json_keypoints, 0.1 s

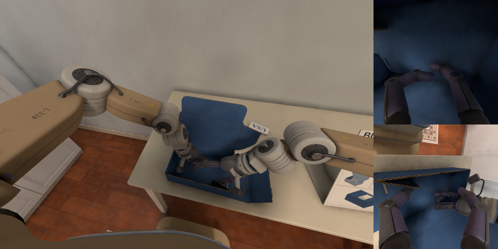R 329 -16 877, -1 59 -81, 4 81 59, 95, tips 0 -56 146, 0 55 147. L 405 50 794, 13 -28 -95, 4 96 -28, 0, tips 0 -4 143, 0 -11 108. Base. Camera 119 18 1373, 65 15 -75, 22 -98 0
{"right": {"points": [330.8, -86.3, 974.0, 327.3, -62.2, 843.3, 331.6, 30.5, 910.5], "thumb": [0.0, -55.9, 146.0], "index": [0.0, 55.3, 146.7]}, "left": {"points": [389.6, 83.2, 908.0, 405.6, 59.2, 791.1, 404.8, 40.0, 796.6], "thumb": [0.0, -3.6, 143.5], "index": [0.0, -11.2, 108.4]}, "base": [0.0, 0.0, 0.000]}

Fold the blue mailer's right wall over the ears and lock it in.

{"right": {"points": [319.6, -79.9, 973.5, 316.1, -55.2, 843.0, 320.4, 36.8, 910.0], "thumb": [0.0, -55.2, 146.1], "index": [0.0, 55.4, 146.3]}, "left": {"points": [388.6, 81.8, 904.3, 404.2, 59.3, 786.9, 403.4, 38.5, 792.8], "thumb": [0.0, 7.9, 149.9], "index": [0.0, -11.1, 108.5]}, "base": [-0.1, 0.0, 0.000]}
